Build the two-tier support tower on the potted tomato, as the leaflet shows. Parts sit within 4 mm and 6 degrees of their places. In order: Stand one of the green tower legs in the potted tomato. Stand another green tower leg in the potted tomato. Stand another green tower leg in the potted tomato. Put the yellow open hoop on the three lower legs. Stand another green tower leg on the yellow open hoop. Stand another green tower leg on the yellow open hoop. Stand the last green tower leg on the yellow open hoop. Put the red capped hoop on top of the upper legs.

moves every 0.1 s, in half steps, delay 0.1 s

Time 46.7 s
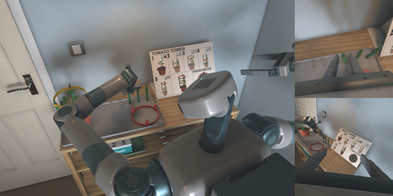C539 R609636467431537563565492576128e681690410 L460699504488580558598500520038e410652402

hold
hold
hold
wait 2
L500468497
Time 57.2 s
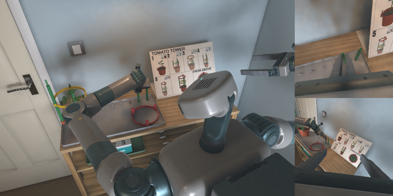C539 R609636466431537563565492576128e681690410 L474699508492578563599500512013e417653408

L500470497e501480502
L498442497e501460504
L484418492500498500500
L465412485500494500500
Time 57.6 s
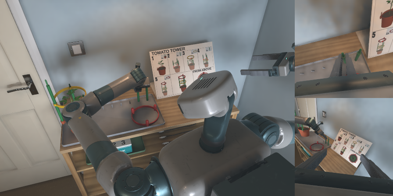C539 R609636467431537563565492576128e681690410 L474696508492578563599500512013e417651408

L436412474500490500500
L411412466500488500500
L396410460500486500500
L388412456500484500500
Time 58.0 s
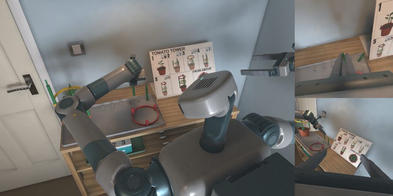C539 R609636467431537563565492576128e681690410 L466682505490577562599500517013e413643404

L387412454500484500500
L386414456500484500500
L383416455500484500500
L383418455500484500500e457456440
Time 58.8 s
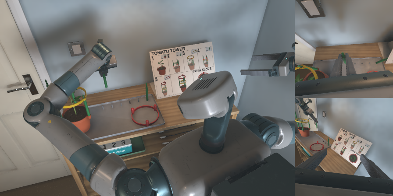C539 R609636466431537563565492576128e681690410 L429655492479577560594499533013e396629385

L380424452500482500500
L377424452500482500500
L376430450500482500500
L377434452500482500500
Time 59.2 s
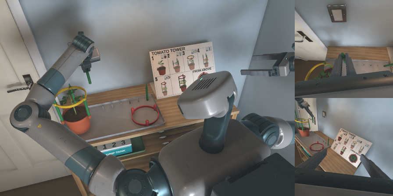C539 R609636466431537563565492576128e681690410 L407642484473578557590499543013e391623374

L391452456501484502500
L409470463501488502500
L442486475501492502500
hold
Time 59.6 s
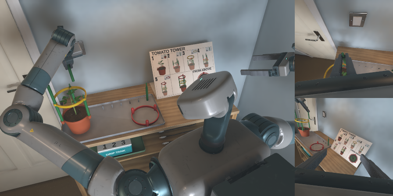C539 R609636466431537563565492576128e681690410 L390634477469577555586499551013e388622368

L489498493
hold
hold
hold
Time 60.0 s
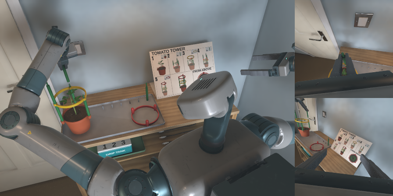C539 R609636467431537563565492576128e681690410 L388634476468577555586499552013e388622368

L499506496
L499512496497500500500
L499518496
L500522497
L500524497
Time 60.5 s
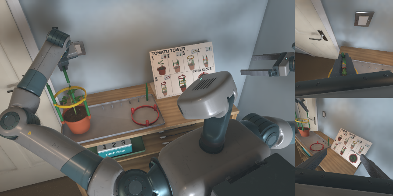C539 R609636466431537563565492576128e681690410 L388636476468578554586500552013e388623368

L500526497
L499526496
L499526496
L500518497
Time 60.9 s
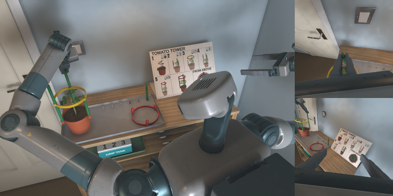C539 R609636466431537563565492576128e681690410 L388640476468578554586500552013e387625367

L500510497
hold
hold
L499500496500500500514
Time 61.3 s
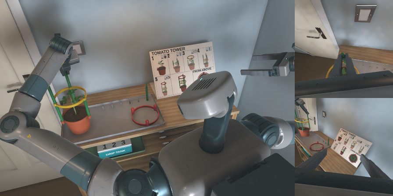C539 R609636466431537563565492576128e681690410 L388642476468578554586500552013e386626367

L498500497500500500511
hold
L500498497
L500492497
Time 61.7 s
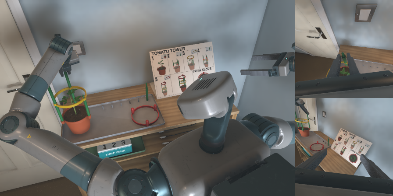C539 R609636467431537563565492576128e681690410 L387643476468578554586500552024e386626366

L500468497
L500436497e515460509
L500406497
L509394498
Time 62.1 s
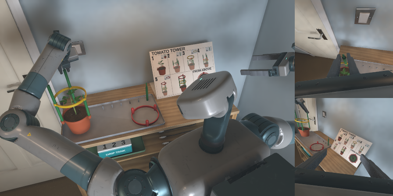C539 R609636467431537563565492576128e681690410 L387637476468578554586500552024e387624367

L528410503500504500500
L556440512500508500500
L587482523499512498500
L612516529497516500504
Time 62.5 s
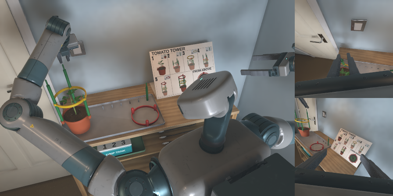C539 R609636466431537563565492576128e681690410 L393624477469578555587500549024e391615370

L626542530497518500500
L630556532497518500503
L629566530499518498500
L626570530499518498500
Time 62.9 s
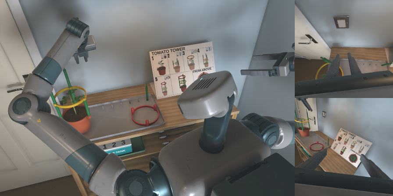C539 R609636467431537563565492576128e681690410 L413630483474579556591501541030e395616377

L623576530499518498500
L622576528499518498505
L622580528499518498500
L619580528499518498500
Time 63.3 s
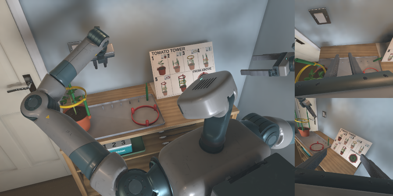C539 R609636467431537563565492576128e681690410 L433642488480579557595501532035e399621385

L619582528499518498500e538532554
L618582526499518498500
L615584526499516498500
L615586526499516498503
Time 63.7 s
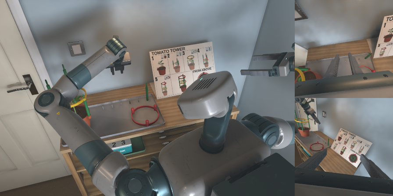C539 R609636467431537563565492576128e681690410 L452656493486580558597501523035e405626394

L615588526499516498500
L614590527499518498500
L612592526499516498500
L608592524499516498500
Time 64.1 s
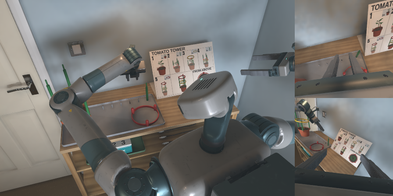C539 R609636467431537563565492576128e681690410 L471670498492581559599500514038e413633403

L593586521499514498500
L576574516499512498500
L546550510
hold
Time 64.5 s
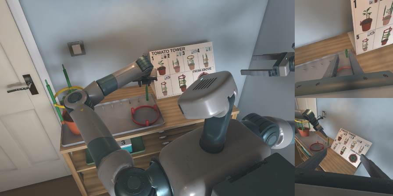C539 R609636467431537563565492576128e681690410 L487686502497582558600500506038e423643411

hold
L502500496
hold
L500498497
L499508506
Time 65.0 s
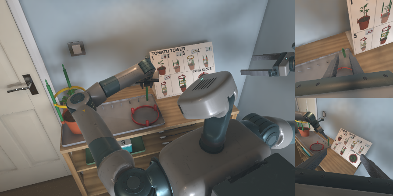C539 R609636466431537563565492576128e681690410 L488687502497581558600500505038e423644412

L498528520
L498546532
L498556540
L497552538
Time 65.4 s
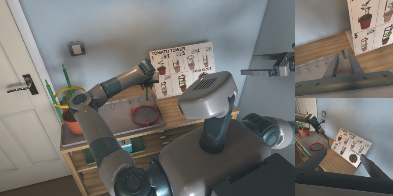C539 R609636466431537563565492576128e681690410 L488692506497582558600500505038e424646413

L498544530
L498528520
L497514510
hold
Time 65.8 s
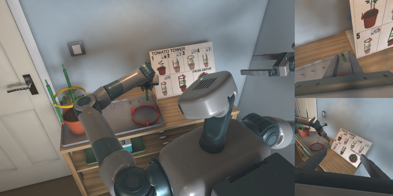C539 R609636467431537563565492576128e681690410 L488699511497582558600500505038e427651415

hold
L498498497500500500462
hold
hold
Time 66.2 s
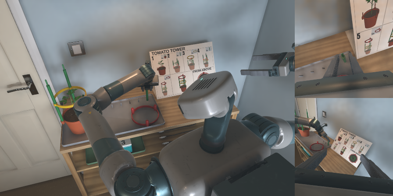C539 R609636466431537563565492576128e681690410 L488699511497582558600500505020e427651415

L500498497
hold
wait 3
L500468497
L496440495
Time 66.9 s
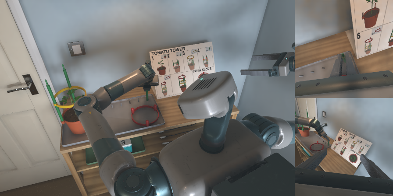C539 R609636467431537563565492576128e681690410 L488699511497582558600500505013e427651415

L483416485502498499500
L466412471502496499500e474446483
L440410450500490500500
L421410435500488500500
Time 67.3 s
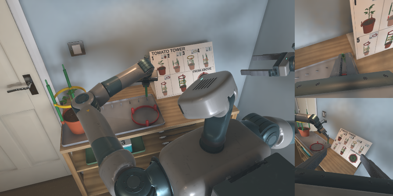C539 R609636467431537563565492576128e681690410 L485687509496581558600500507013e423643412

L407410425498484501500
L401412420498484501500
L400414419498484501500
L398416417497484500500
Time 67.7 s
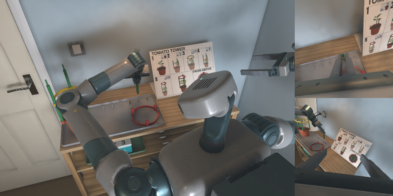C539 R609636466431537563565492576128e681690410 L472675499492581558599500514013e415637405

L397416418499482498500
L396418417499482498500
L396418417498482501500
L396420417498482501500e448454421
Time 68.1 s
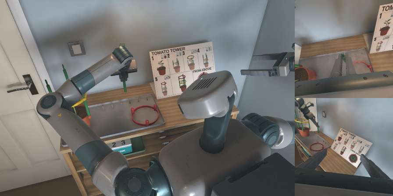C539 R609636466431537563565492576128e681690410 L454660485486581557597499524013e401628390

L394422415498482501500
L394424415498482501500
L395424412500482500500
L393426414500482500500
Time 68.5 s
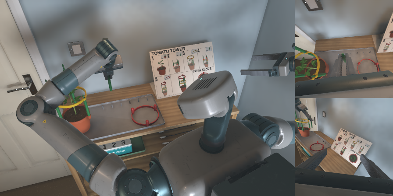C539 R609636466431537563565492576128e681690410 L439649473481581555595500532013e395623380

L392430412499482498500
L396436414497482500500
L406454424498484501500
L423474436498486501500
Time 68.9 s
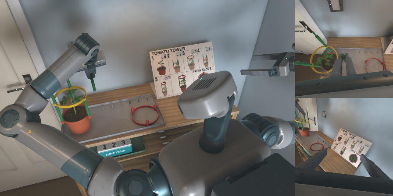C539 R609636466431537563565492576128e681690410 L420636458476582552591500542013e387619363

L452490459
L474496477
hold
hold
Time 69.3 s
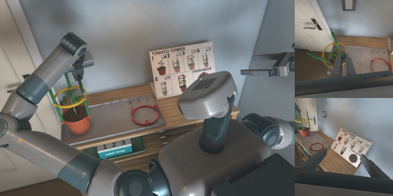C539 R609635466431537563565492576128e681690410 L412634452473582551588500547013e385619359

hold
hold
L499504496
L498512497503500500500
L498518497
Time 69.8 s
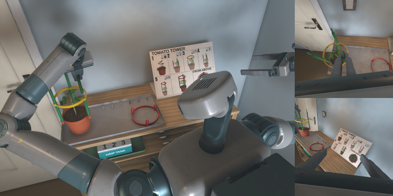C539 R609636466431537563565492576128e681690410 L412635452473582551588500547013e384619358

L498522497
L498524497
L499526496
L500528497
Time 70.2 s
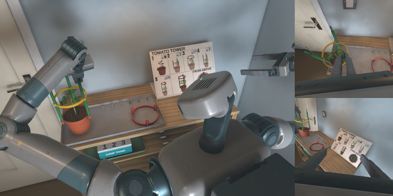C539 R609636466431537563565492576128e681690410 L411639452473581551588500547013e383622357

L500526497
hold
hold
L500502497
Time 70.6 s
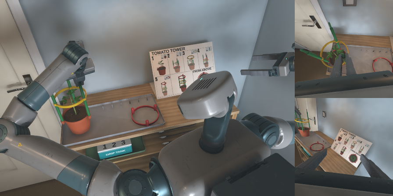C539 R609636466431537563565492576128e681690410 L411642452473581551588500547013e383624357

hold
hold
L499500498500500500514
L499500498500500500511
hold
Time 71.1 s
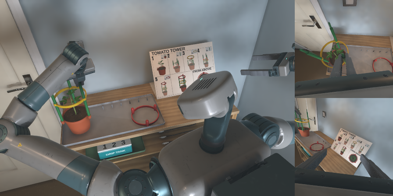C539 R609636466431537563565492576128e681690410 L411643452472581551588500547027e383624357

hold
L499480496
L499450496e510468503
L499416496
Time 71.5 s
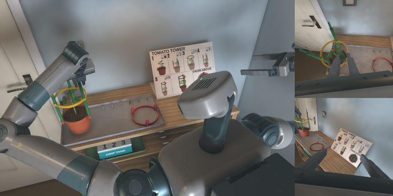C539 R609636466431537563565492576128e681690410 L411642452472581551588500547024e383623357

L500390497
L509388498500504500500e528426506
L523408500500508500500e526430500
L548450503502516499500
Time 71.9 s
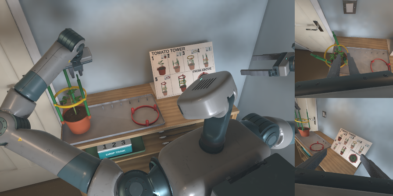C539 R609636466431537563565492576128e681690410 L412626452473581552589500546024e387612358

L579500506502526499500
L604542509503536500497
L617570512503540500500
L620586509502542499500
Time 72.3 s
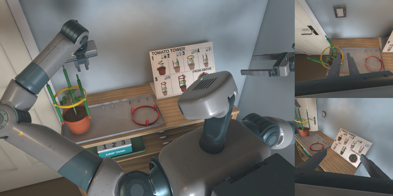C539 R609636466431537563565492576128e681690410 L425625454481581556594500533021e388612361

L619594508502542499500
L617600506502540499500
L616602508502540499500e501550537
L613604507502538499497
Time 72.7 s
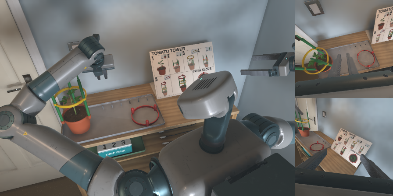C539 R609636466431537563565492576128e681690410 L442638455492580559599500513021e388618365

L610606507502538499500
L609608505502538499500
L609608505502538499500
L606608505502538499500
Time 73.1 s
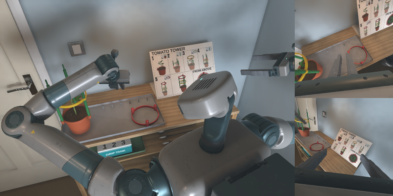C539 R609636466431537563565492576128e681690410 L462658457506580560599500490018e389629374

L605610503502536499500
L602612503502536499500e523574551
L601612504503534498500e527576550
L598614504503534498500e527580547
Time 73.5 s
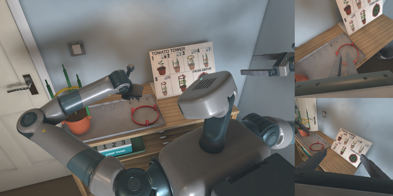C539 R609636467431537563565492576128e681690410 L477674458517580558596500472018e392638381

L595616504502532499500e529586546
L585612501502530499500e532588541
L568606499502524499500e525580529
L547580498502516499500
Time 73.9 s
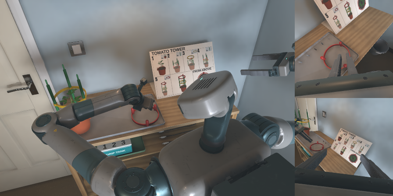C539 R609636466431537563565492576128e681690410 L493693459527579555589500455018e397651389

L526548497
hold
hold
hold
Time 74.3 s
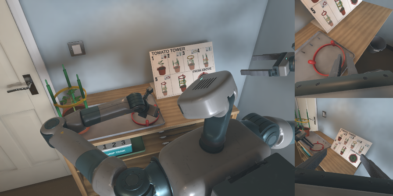C539 R609636467431537563565492576128e681690410 L499703460531579553586500449018e400658391

hold
L502520506
L507542515
L510560523
L513562523
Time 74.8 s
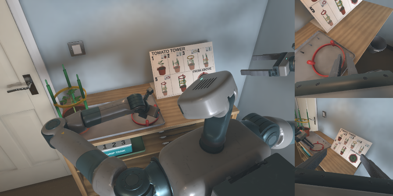C539 R609636466431537563565492576128e681690410 L499706461531579553586500449018e400660391

L512554518
L508540514
L505524506
hold
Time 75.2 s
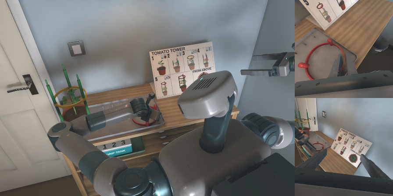C539 R609636467431537563565492576128e681690410 L501715464532579553586500449018e403668393

hold
L500500497500502500483
hold
hold
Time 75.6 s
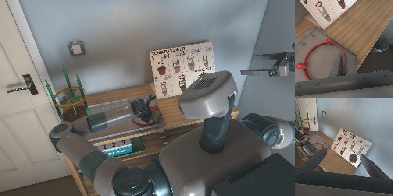C539 R609636466431537563565492576128e681690410 L502717465532579553586500449018e404669393

hold
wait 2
L499466498e501472507
L499432498e497448510
L497392500500498500500e498420514
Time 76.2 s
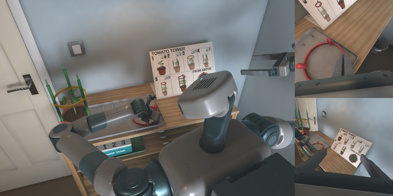C539 R609636467431537563565492576128e681690410 L501715465532579553586500448004e403666394

L495370497e500410513
Re500498500 L489358499500496500500e498400507
L482354499501494502500
L472354500500490500500
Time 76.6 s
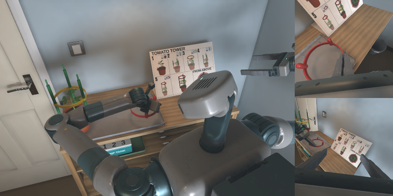C539 R609636467431537563565492576128e681690410 L501695465531579553586500450004e403650395

L463354499500488500500
L453356499500484500500
L446358499501482502500e494404477
L436362500501478502500e491408469
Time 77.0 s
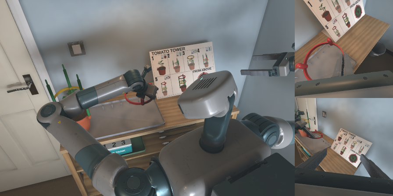C539 R609636467431537563565492576128e681690410 L495672465527579555590500456004e401635392

L427366502500476500500e490414465
L417372502500472500500e490422462
L409378501500468500500
L400384500501464502500
